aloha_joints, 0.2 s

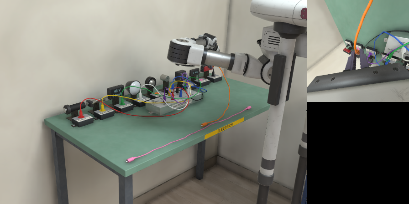R joints -48 99 90 122 -84 -42 90, 714 -228 197, 34 -61 -72, -4 75 -66, 12. Torso joints 666. Base. Camera -478 1283 732, 68 -63 -37, -67 -74 1
[-0.842, 1.733, 1.573, 2.135, -1.465, -0.740, 1.566, 0.11, 0.666, 0.000, 0.000, 0.000]

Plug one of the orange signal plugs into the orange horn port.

[-0.872, 1.740, 1.565, 2.065, -1.527, -0.792, 1.388, 0.00, 0.665, 0.000, 0.000, 0.000]
